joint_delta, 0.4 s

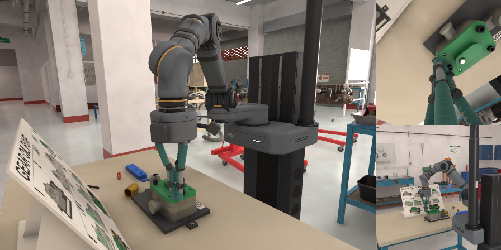R joints 7 -39 36 88 -18 66 13, 562 197 880, -1 0 -100, 1 -100 0, 2. Torso joints 686. Base. Camera 815 610 1139, -56 -80 -19, -82 58 -3

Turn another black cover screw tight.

R506441450597515440572498 B500500500
